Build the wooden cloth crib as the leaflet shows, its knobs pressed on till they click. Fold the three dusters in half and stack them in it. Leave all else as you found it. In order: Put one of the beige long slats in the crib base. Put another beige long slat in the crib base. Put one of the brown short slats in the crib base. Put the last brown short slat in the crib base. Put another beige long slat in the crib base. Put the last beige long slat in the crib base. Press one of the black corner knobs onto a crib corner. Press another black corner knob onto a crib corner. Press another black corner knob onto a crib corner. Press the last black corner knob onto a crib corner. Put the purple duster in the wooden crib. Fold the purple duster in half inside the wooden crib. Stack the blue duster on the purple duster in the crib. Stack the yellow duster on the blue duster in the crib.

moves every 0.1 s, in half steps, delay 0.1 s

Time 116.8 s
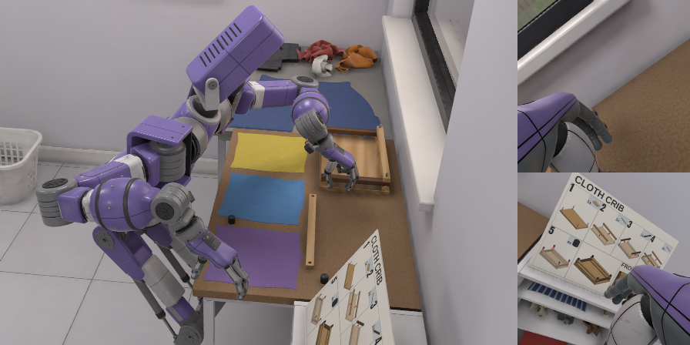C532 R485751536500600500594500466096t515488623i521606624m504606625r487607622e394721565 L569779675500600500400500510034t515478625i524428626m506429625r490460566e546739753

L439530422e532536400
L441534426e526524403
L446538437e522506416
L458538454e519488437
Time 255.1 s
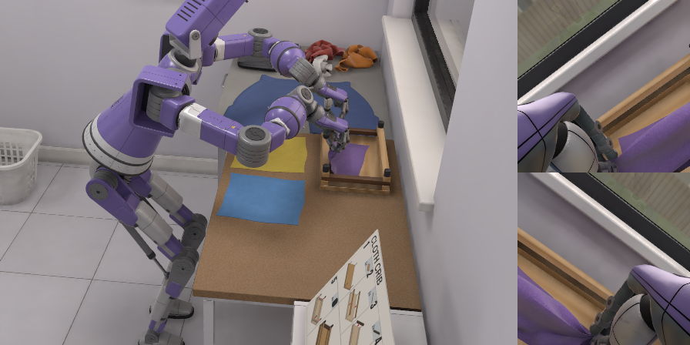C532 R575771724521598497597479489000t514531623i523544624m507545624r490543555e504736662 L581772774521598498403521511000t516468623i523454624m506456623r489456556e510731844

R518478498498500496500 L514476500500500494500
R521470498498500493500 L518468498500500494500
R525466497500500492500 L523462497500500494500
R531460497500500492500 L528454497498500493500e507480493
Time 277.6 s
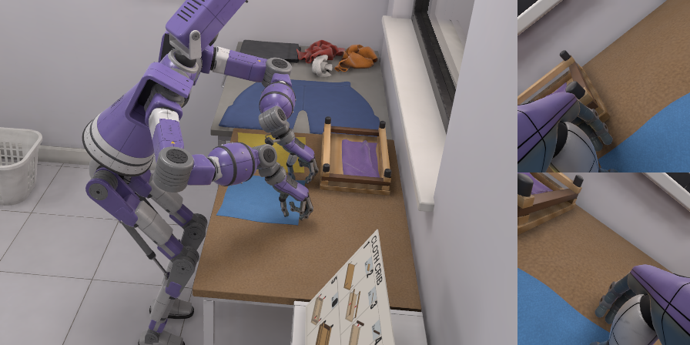C532 R537796664500600500599500484031t515524624i524570625m506570625r490540566e451734625 L545796715500600500401500517031t515476624i524430625m507430625r490460566e525740795

R500512500 L501512499
R501510499 L501510499
R503508500 L501508499
hold
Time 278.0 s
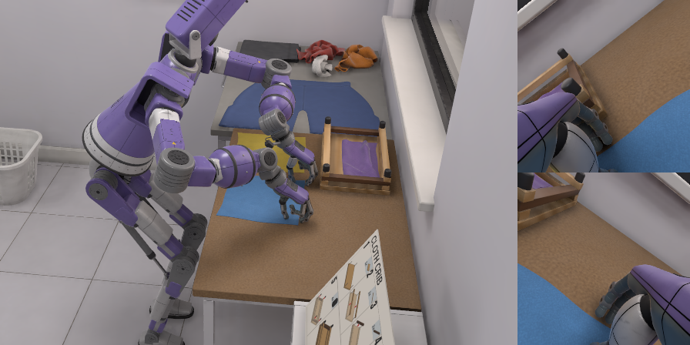C532 R537798664500600500599500484032t515523624i524570625m506570625r490540566e452735625 L545798715500600500401500517031t515476624i524430625m507430625r490460566e525741795

R500506500
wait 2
Rt500505500i500496500m500495500 L500504500501498499500t500495500i500505500m500505500
hold
Ri500495500m500495500 Lm500505500
Rt501506500i500495500m500495500 Lt500495500i500505500m500505500
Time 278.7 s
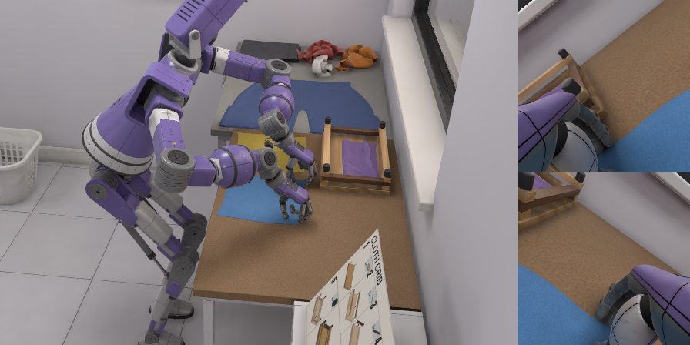C532 R537798664500600500599500484027t514524625i524566625m506566625r490540566e452735625 L545798715500600500401500516026t515475625i524434625m506434625r490460566e525741794

Ri500495500m500495500 L503504500t500494500i500505500m500505500
Rt501501500i500495500m500495500 Lt500499500m500505500
Ri500495500m500495500 Li500505500m500505500
Ri500495500m500495500 Li500505500m500505500
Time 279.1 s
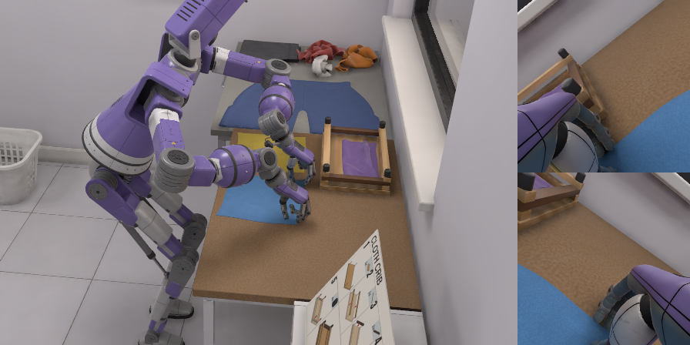C532 R537798664500600500599500484021t514525625i524561625m506560625r490540566e452735625 L545798715500600500401500516020t515475625i524439625m506440625r490460566e525741794

Ri500495500m500495500 Li500505500m500505500
Ri500495500m500495500 Li500505500m500505500
Ri500495500m500495500 Li500505500m500505500
Ri500494500m500495500 Li500506500m500505500
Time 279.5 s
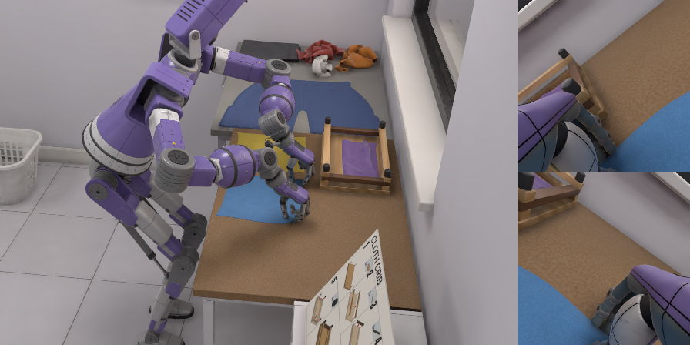C532 R537798664500600500599500484016t514524625i524555626m506555626r490540566e452735625 L545798715500600500401500516015t515476625i524445626m507446626r490460566e525741794

Ri500494500m500494500 Li500506500m500506500
Ri500493499m500494500 Li500507498m500506499
Rt501509499i499496499m500498499r500500499 Lt501490498i499504498m499502498r500500499
Rt501514497i498496498m499497497r500500497 Lt501485497i498504498m499503497r500500497
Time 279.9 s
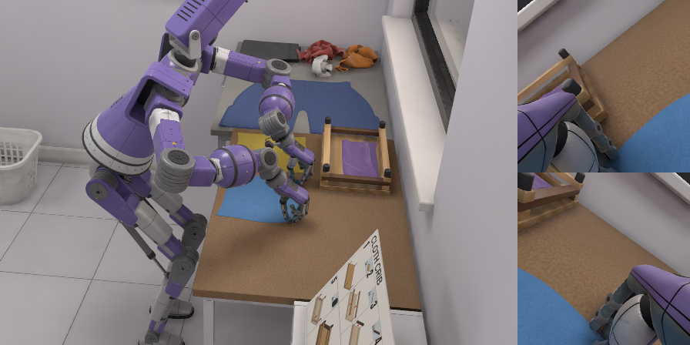C532 R537798664500600500599500484010t515524625i524549625m506548626r490540566e452735625 L545798715500600500401500516008t515476625i524453625m507452625r490460566e525741794

Rt501516497i498496498m499497497 Lt501484497i499501500m499503498
Rr500500497 Lr500500497
Rr500500497 Lm500502500r500500497
Rr500500497
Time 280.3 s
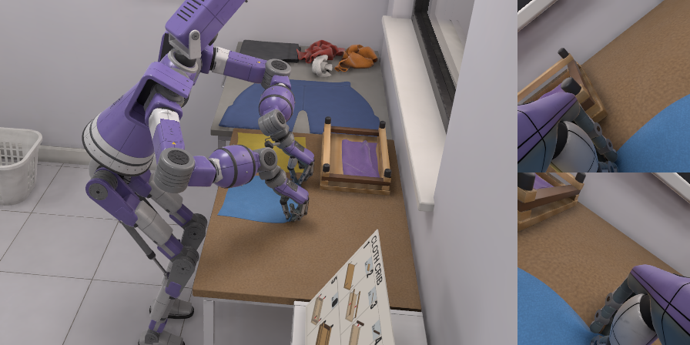C532 R537798664500600500599500484001t515531624i523546624m506547624r490540563e452735625 L545798715500600500401500516000t515468624i522454624m506454624r490460563e525741794

Rr500500497 Lt500491498m500502499r500500497
Rr500500497 Li500502499m500503499r500500497
hold
Rr500501497 L503500500r500499497
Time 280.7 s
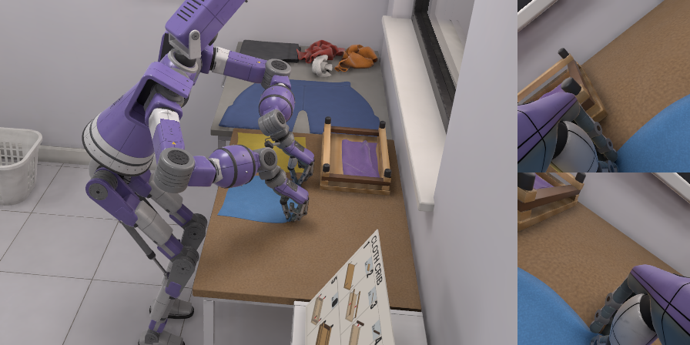C532 R537798664500600500599500484001t515531624i523546624m506547624r490540559e452735625 L545798715500600500401500516000t516467624i523454624m506453624r490460559e525741794

L503496500
L500494500t500493498i500499500m500500499r500500499
Rr500501499 L497494500t499501499i501489502m500490501r500501503
L494494500499502499500t499510500i502479502m500479501r500501506
